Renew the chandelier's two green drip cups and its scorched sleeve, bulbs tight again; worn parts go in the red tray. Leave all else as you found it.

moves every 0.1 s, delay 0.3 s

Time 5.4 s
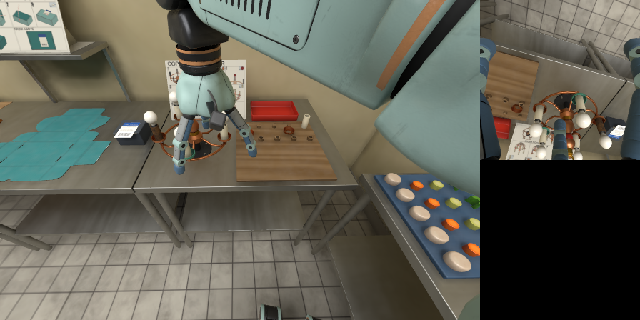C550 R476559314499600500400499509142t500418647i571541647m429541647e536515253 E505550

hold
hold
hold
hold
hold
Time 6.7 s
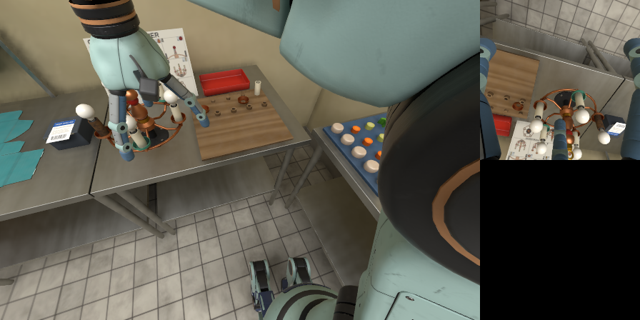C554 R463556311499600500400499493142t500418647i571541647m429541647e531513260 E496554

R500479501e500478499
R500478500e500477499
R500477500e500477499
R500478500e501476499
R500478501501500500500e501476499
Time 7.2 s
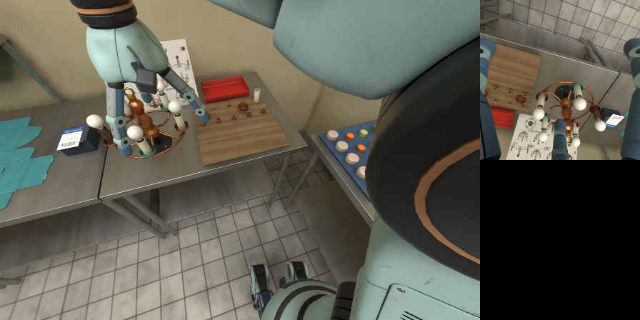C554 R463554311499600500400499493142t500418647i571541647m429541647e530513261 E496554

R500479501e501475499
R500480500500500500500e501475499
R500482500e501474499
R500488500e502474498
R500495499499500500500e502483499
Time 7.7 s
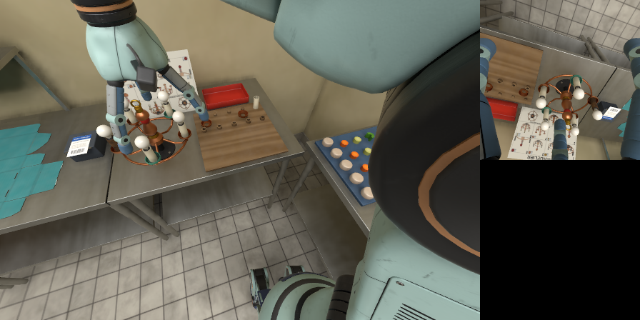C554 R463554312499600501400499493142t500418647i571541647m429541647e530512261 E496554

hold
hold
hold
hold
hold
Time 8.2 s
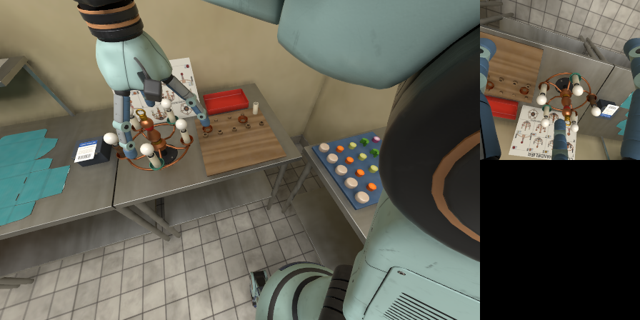C555 R463558312499600500400499493142t500418647i571541647m429541647e531511260 E496554

R500500502 B503501503
B511503510
B521507519
B532511528
B541514536
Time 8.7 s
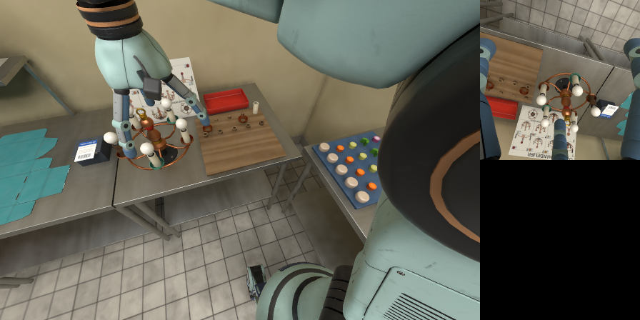C554 R463557313499600500400499493142t500418647i571541647m429541647e531511262 E496554

B549517544
B555520550
B558521554
B562523557
B562523557
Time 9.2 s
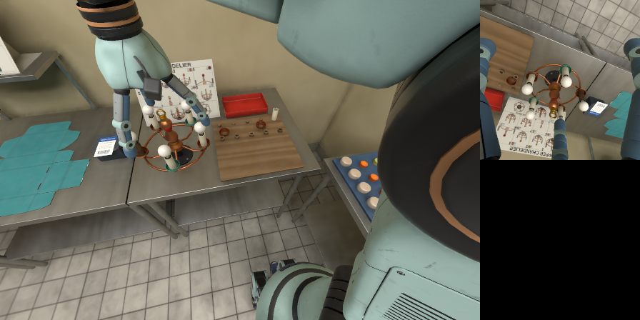C554 R463557313499600500400499493142t500418647i571541647m429541647e529511264 E496554

B562523557
B559522555
B555520551
B548517544
B541515538
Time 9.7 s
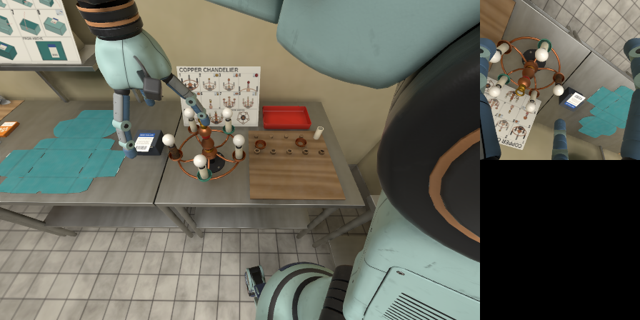C554 R463558312499600500400499493142t500418647i571541647m429541647e529511264 E496554

B532511530
B523508521
B512504511
hold
hold
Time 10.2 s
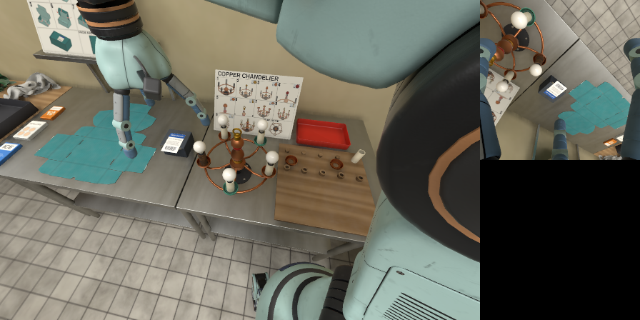C555 R463558312499600500400499493142t500418647i571541647m429541647e531511260 E496554

hold
hold
hold
hold
hold
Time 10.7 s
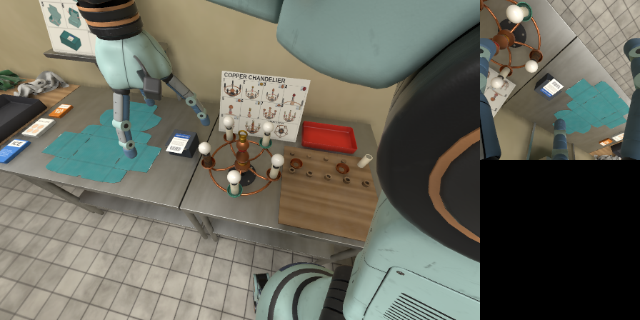C554 R463557313499600500400499493142t500418647i571541647m429541647e531511261 E496554

R506500501500515500500t500505500i495497500m505497500
R512502503500531500500t500512500i490494500m510494500
R517509504500541500500i490494500m510494500
R519516504500546500500t500509499i491495499m509495499
R518519504500548500500t500506500i491495500m509495500
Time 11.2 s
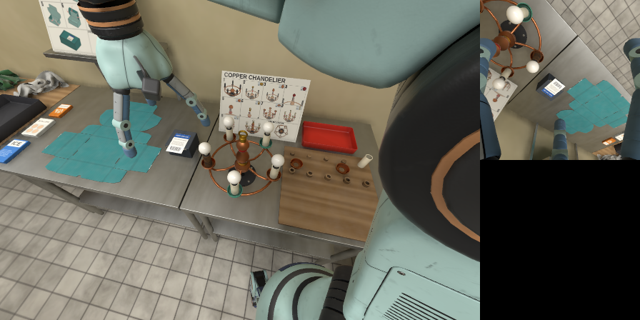C554 R465558313499600500401499515136t500424647i566538647m434538647e533510260 E496554

R517520504500549500500t500506500i490495500m510495500
R516521503500549500500t500506500i490494500m510494500
R516521503500548500500t500507500i490494500m510494500
R516522503500548499500t500508500i490494500m510494500
R516523503500549499500t500508500i490494500m510494500
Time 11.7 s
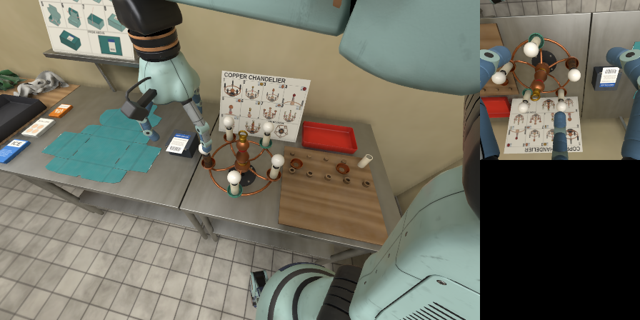C554 R475568315499600500450500587104t500436647i551529647m449529647e539508257 E496554

R515522503501548500500t500508500i490494500m510494500
R515522503501549500500t500508500i490494500m510494500
R514523503500548500500t500509500i495498500m505498500
R514523503500548500500t500511500i496498500m504498500
R513523503500548499500t500512500
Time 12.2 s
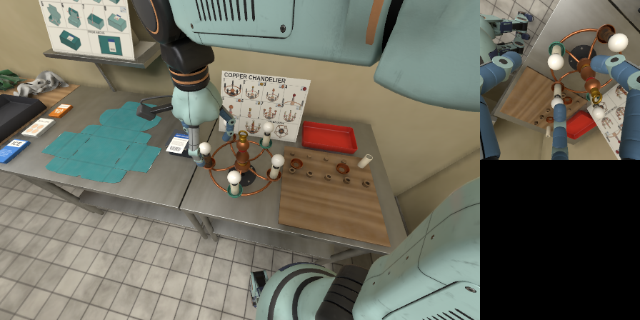C554 R483580317500600500538500592074t500448647i536521647m464521647e543507255 E496554

R513523503501549499500t500505499i490494498m510494498
R512524502501548500500t500504500i499499500m501499500
R512525502501549500500t500507499i492495498m508495498
R511525502500549500500t500502501i504502501m496502501
R509525502500548500500
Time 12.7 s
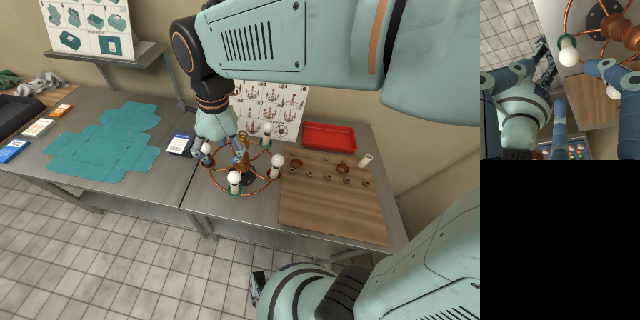C554 R490593319500600500596500527054t500461646i528516646m472516646e544507255 E496554

R507525502501545499500i505503501m495503501
R505522501501539499500t500499500
R502514500501524500500
hold
R500500500500501500500
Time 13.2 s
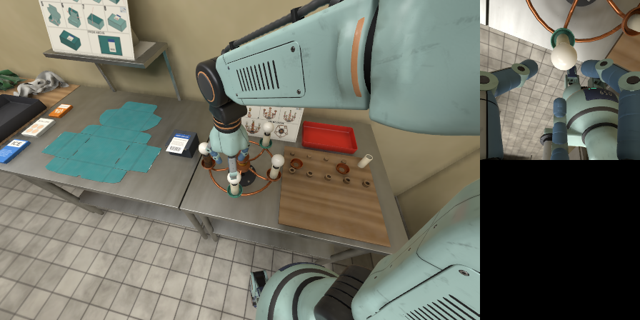C554 R494606320500600500587500451057t500463647i532518647m468518647e543508258 E496554

hold
R500500500
hold
hold
R501509500
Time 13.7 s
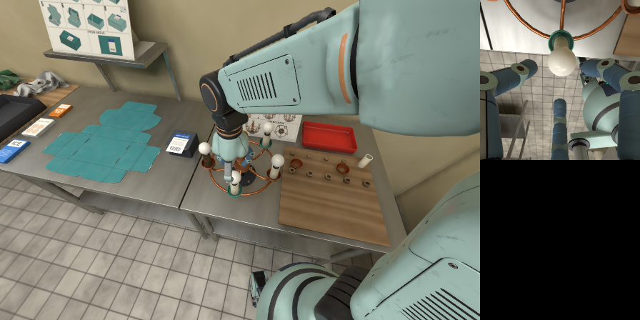C554 R495608320500600500579500439058t500463647i532518647m468518647e543508258 E496554

R502518499
R503523499
R502523500t500506500i495497500m505497500
R501521500
R500517500t500506500i495497500m505497500
R500510500t500506500i495497500m505497500
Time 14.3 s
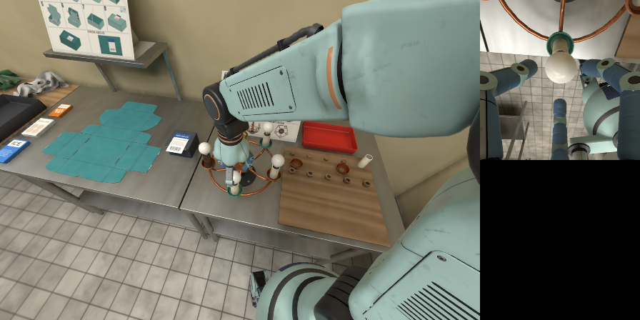C554 R495616319500600500579500439058t500463647i532518647m468518647e541509261 E496554

R500503500t500506500i495497500m505497500
Rt500506500i495497500m505497500
Rt500502499i499499499m501499499
Rt500508497i492495497m508496497
Rt500513494i484491493m515491493
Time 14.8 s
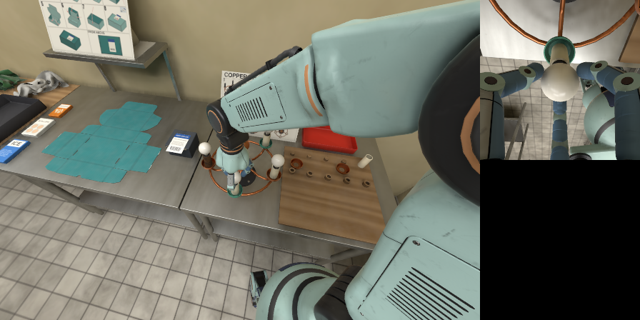C554 R495622320500600500579500439041t500471647i525515647m475514647e539510263 E496554

Rt500518493i479488490m520489491
Rt500517493
hold
hold
Ri481488491
hold
R500498499
hold
R501498499
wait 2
R500498499500477500500
R500498499500453500500
R500498499499445500500
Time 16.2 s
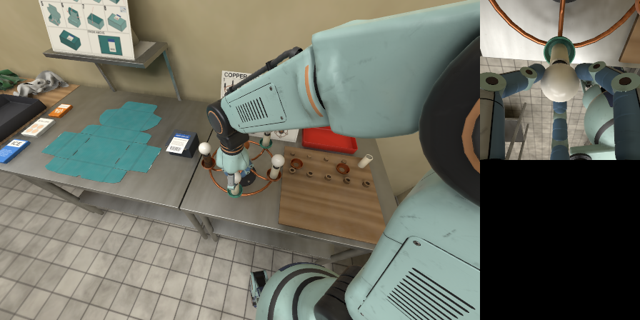C554 R496622319500600500582500442038t500473647i524514646m477513646e539510263 E496554

R500498499499445500500
R500498499500444500500
R500498499500443501500
R500498499499444501500
R500498499499445500500
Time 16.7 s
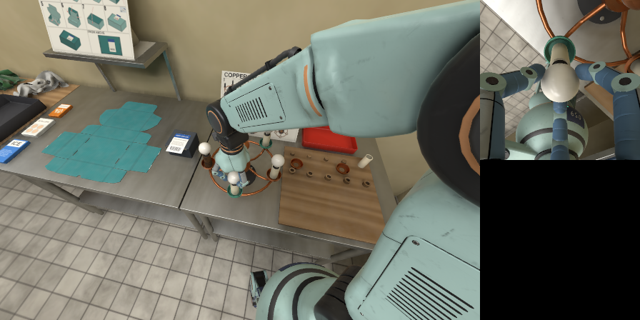C554 R496622319500600501592499539038t500473646i524514647m477514646e539510263 E496554

R500498499500445500500
R500498499500444500500
R500498499499445500500i481487491m518488491
R500498499499444500500
R500498499499446500500
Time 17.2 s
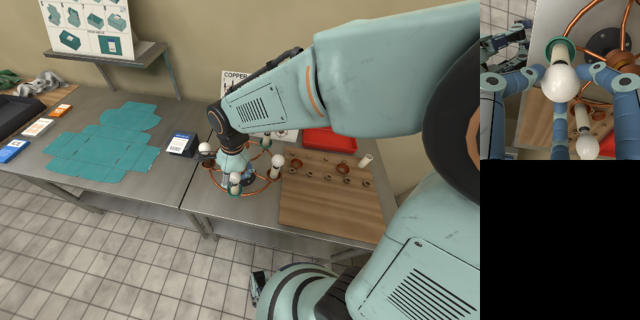C554 R496622319500600501512499599038t500473646i524514647m477514646e540510263 E496554

R500498499499444500500
R500498499499445500500
R500498499500444500500
R500498499500445500500i483486491
R500498499499445500500
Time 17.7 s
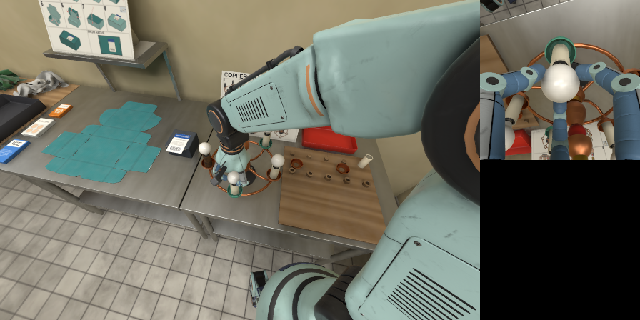C554 R496622319500600500428500569038t500473646i523515646m476513646e539510263 E496554

R500498499499446499500
R500498499500445500500
R500498499500445500500
R501498499500444500500
R501498499499444500500
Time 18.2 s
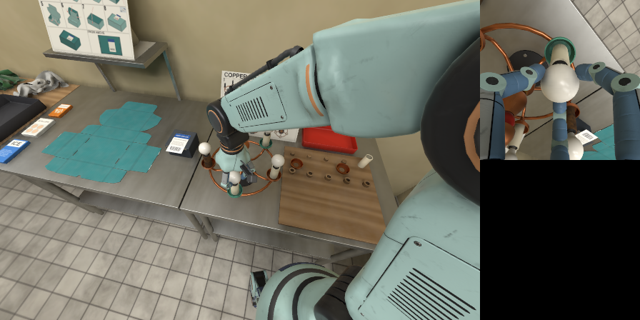C554 R495621319499600500407500464038t500473647i523514646m476513646e540510263 E496554

R500498499499445499500
R500498499500445500500
R501498499500444500500
R501498499500445500500
R500498499500448500500t500512496i487490494m515492494
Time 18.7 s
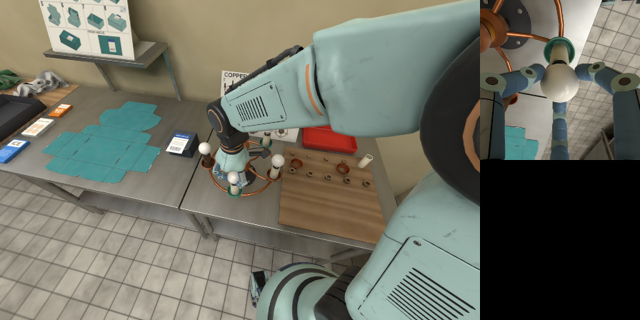C554 R495621319500600500473500404038t500472647i524513646m476513646e540510263 E496554

R501497499500468500500t500504498i495497498m505497498
R501497499500493500500t500499500i501501500m499500500
R500497500500522500500t500498500i502502500m497502500
R500498500500544500500t500497500i504503500m496503500
R500499500500553500500i503502500
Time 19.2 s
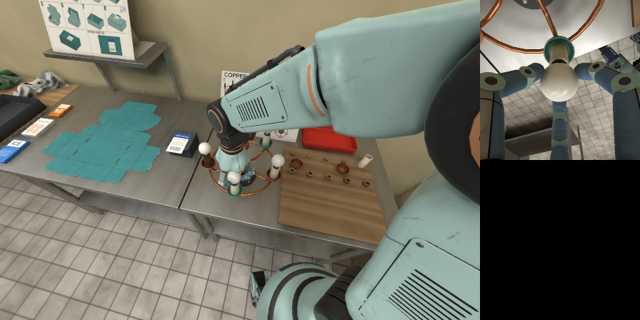C554 R496621319500600500540500408041t500470647i525513647m476513647e540509263 E496554

R500500500500555500500m498501500
R500500500501556499500m499501500
R500501500501555499500
R500500500500555500500
R500500500500555500500
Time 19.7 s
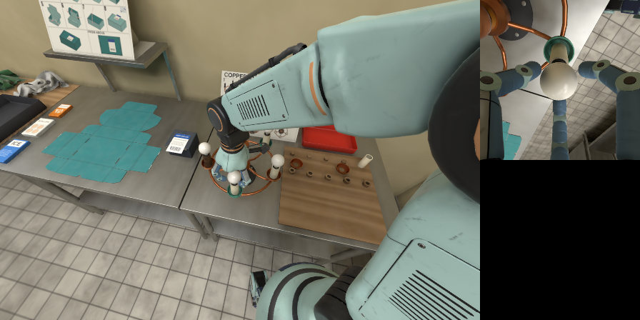C554 R496620319500600500441501419049t500467647i528516647m472516647e540509262 E496554

R500500500500555500500
R500500500501555500500
R500500500501555500500
R500500500500556500500
R500500500500556500500
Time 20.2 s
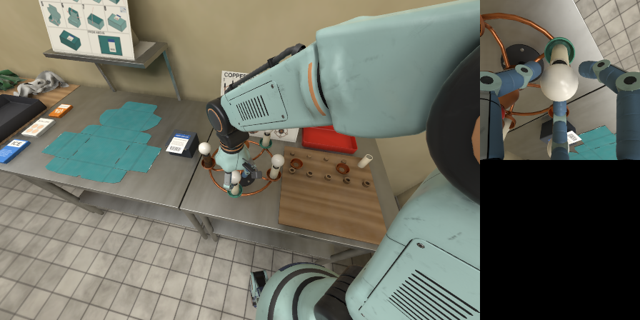C554 R496620319500600500400500498049t500467647i528516647m472516647e540509262 E496554

R500500500500555500500
R500500500500555500500
R500500500501555500500
R500500500501556500500
R500500500500556500500
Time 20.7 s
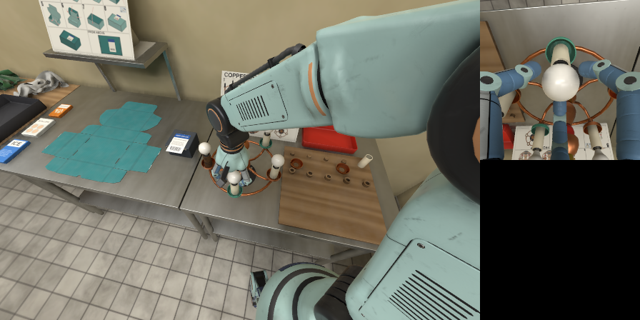C554 R496620319500600500456500590049t500467647i528516647m472516647e540509263 E496554

R500500500500555500500
R500500500501555500500
R500500500501555500500
R500500500500555500500
R500500500500556500500
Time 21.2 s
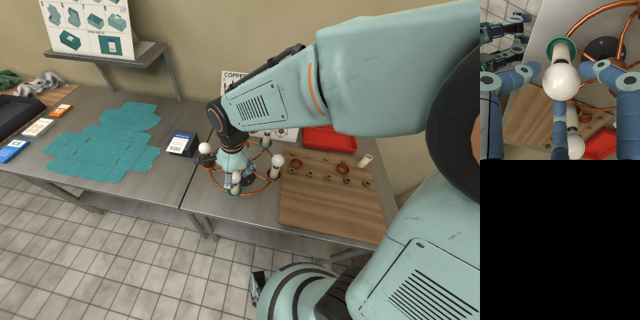C554 R496620319500600500554500584049t500467647i528516647m472516647e540509262 E496554

R500500500501555500500
R500500500501554500500
R500500500500555500500
R500500500500556500500
R500500500500551500500t500506500i495497500m505498500
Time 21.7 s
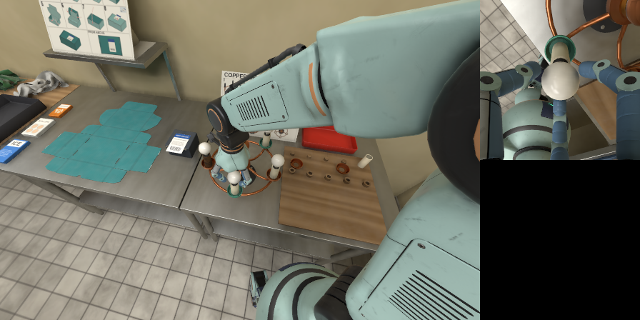C554 R496620319500600500600500496049t500467647i528516647m472516647e540509262 E496554

R500500500500533500500
R500500500500513499500t500506500m504498500
Rt500500499i499500500m504497500
Rm502499500
Rt500508497i491495496m507496497
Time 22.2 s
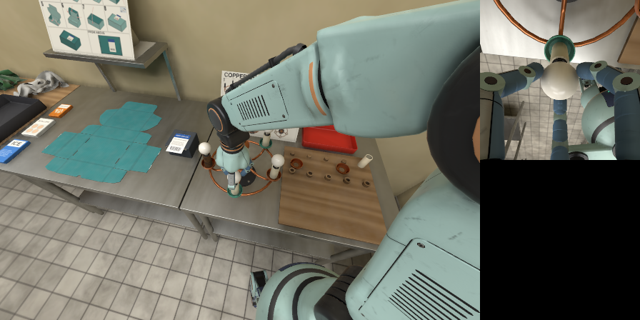C554 R495620319500600500580500440042t500471648i526514647m475515647e540510263 E496554

Rt500515495i484491493m513492494
Rt500519493i479488490m519489490
Rm518489491
hold
Ri481488491
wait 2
R501500500500477500500
R500500500500454501500
R500500500500446501500
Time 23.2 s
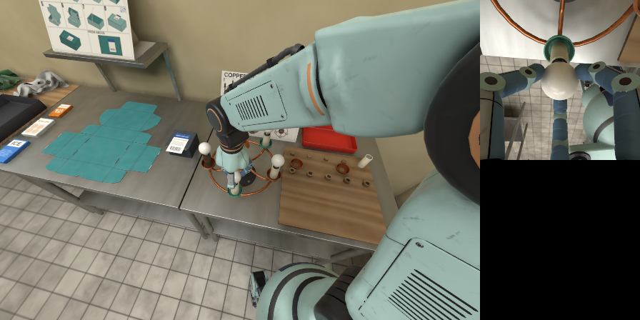C554 R496621319500600500582500443038t500472646i524514646m477513646e540510263 E496554

R500500500499445500500
R500500500499445500500
R500500499500446500500t500517494i482486491
R500500499500445500500
R500500499499445500500
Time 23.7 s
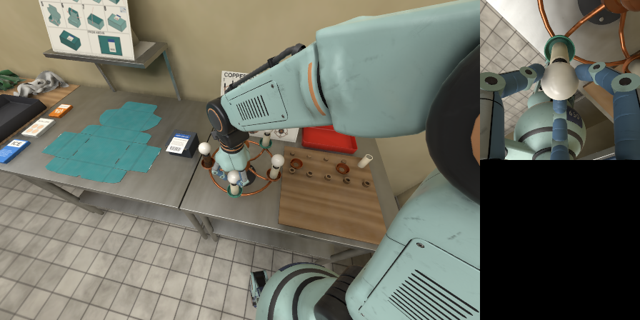C554 R496620320500600500595500530038t500472646i523514646m477513646e540510263 E496554

R500500499499445500500
R500500499499445500500
R500500499499445500500
R500500499499445500500
R500500499499445500500
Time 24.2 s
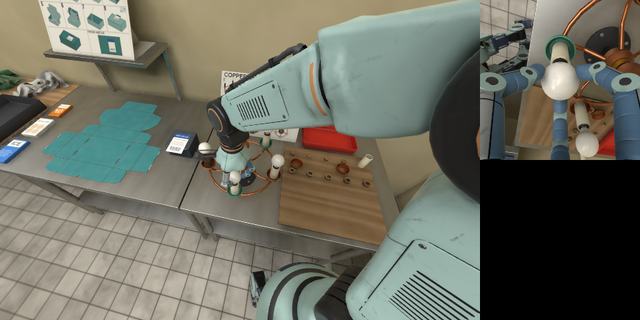C554 R496620319500600500523500597038t500473646i524514646m478514646e540509262 E496554

R500500499499444500500
R500500499500444500500
R500500498500444500500
R500500498499445499500
R500500499499445499500
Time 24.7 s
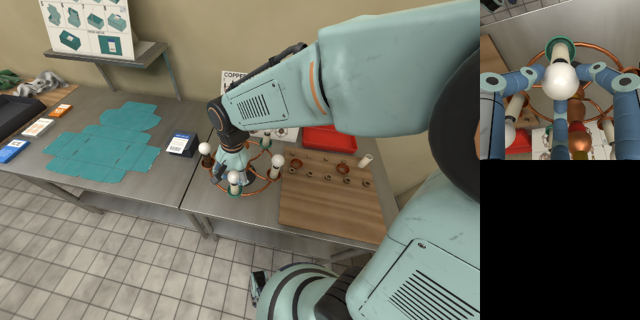C554 R496620320500600500428499569038t500473647i523514646m477514646e540509262 E496554

R500500499499445500500i483484491m519489491
R501500498500445500500
R501500499500445500500
R501500499499445500500
R501500499499445500500
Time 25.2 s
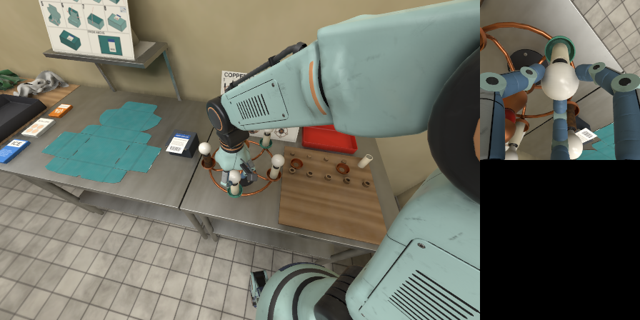C554 R495620320500600500403500474038t500473647i523514646m477514646e540509262 E496554

R501500499500444500500
R501500499500445500500
R501500499500444499500
R501500499500445499500
R501501499499448500500t500513496i487489494m514492494
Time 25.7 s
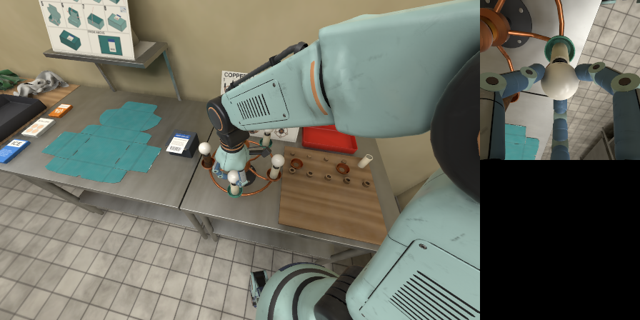C554 R495620320500600500474500404038t500473647i523514646m477513646e540509262 E496554

R501501500499469500500t500504498i495496498m505497498
R501502500500493500500t500499500i500501500m499501500
R501502500500522500500t500497500i503502500m497502500
R500502500500544500500t500496500i504502500m496502500
R500502501500554500500i503502500m497502500
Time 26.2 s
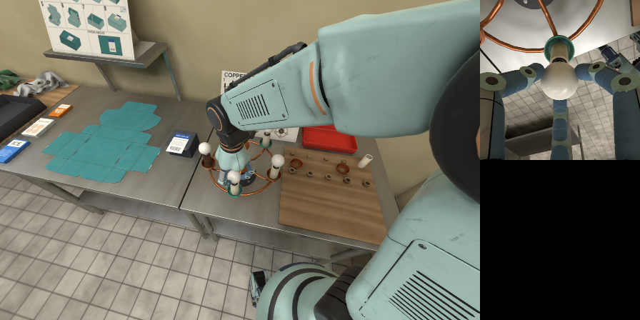C554 R495620319500600500539500408040t500471647i524514647m476514646e540509262 E496554

R500500501500556500500m498501500
R500500500500556500500i501501500
R500500500501555499500m499500500
R500500500501555499500
R500500500500555500500
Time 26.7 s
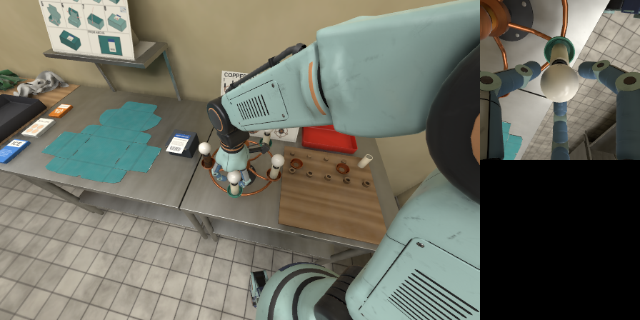C554 R496620320500600500450500414049t500467647i528516647m473516646e540509263 E496554

R500500500500555500500
R500500500500555500500
R500500500501556500500
R500500500501555500500
R500500500500555500500
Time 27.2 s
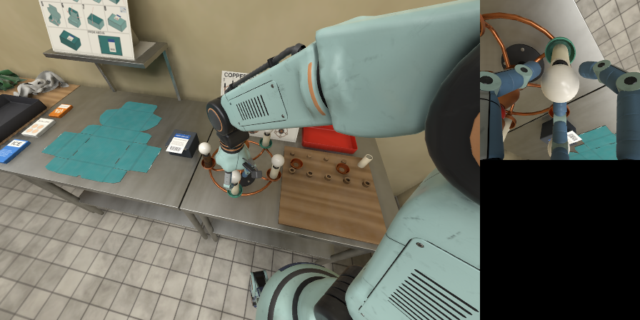C554 R496620320500600500400500499049t500467647i528517647m472516646e540510263 E496554

R500500500500554500500
R500500500500555500500
R500500500501555500500
R500500500501555500500
R500500500500555500500
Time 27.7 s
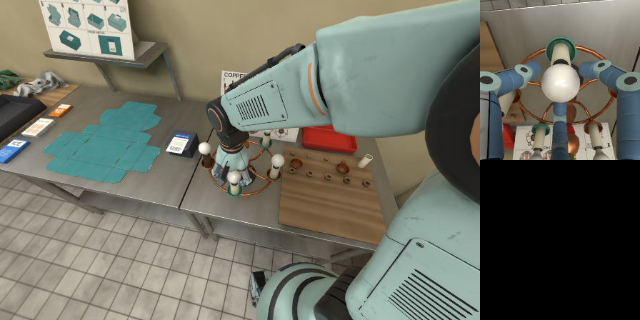C554 R496620319500600500448500585049t500467647i528517647m472516646e540510263 E496554

R500500500500556500500
R500500500501555500500
R500500500501555500500
R500500500500554500500
R500500500500556500500
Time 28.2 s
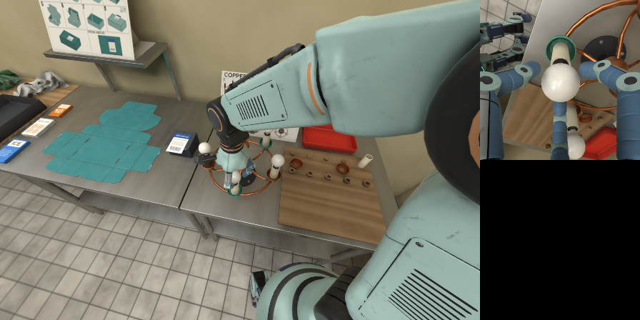C554 R496620320500600500555500584049t500467647i528517647m472516646e540509263 E496554

R500500500501555500500
R500500500501556500500
R500500500500555500500
R500500500500554500500
R500500500500552500500t500506500i496497500m504498500
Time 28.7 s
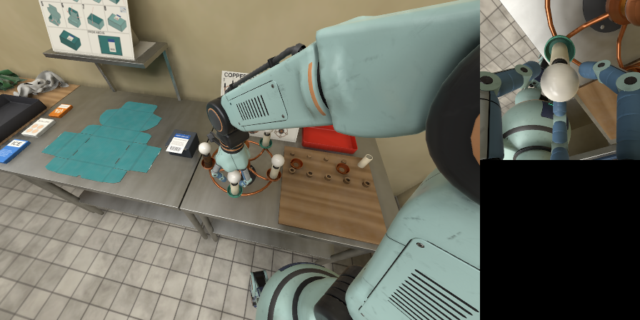C554 R496620320500600500600500496049t500467647i528517647m472516646e540509263 E496554

R500500500501534500500
Rt500506500i496497500
R500500499500502499500t500501499i496497500m504498500
Rt500505498i496498498m503498499
R500500500t500511496i488494495m510494496
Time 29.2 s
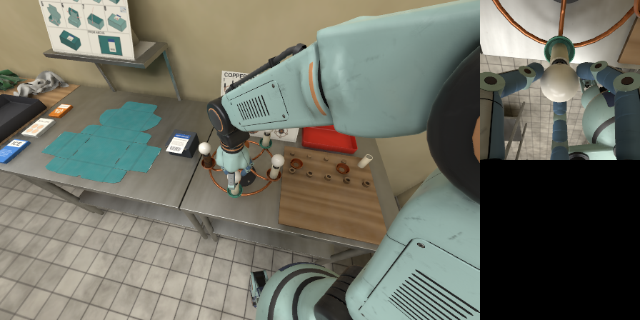C554 R496620320500600501580501439042t500471647i525514647m475515646e540509263 E496554

Rt500517494i482490491m516490492
R500499500500496500500t500517493i481489491m518489491
R500499500500477501500
R500499500500457501500t500516494
R500498499500447500500
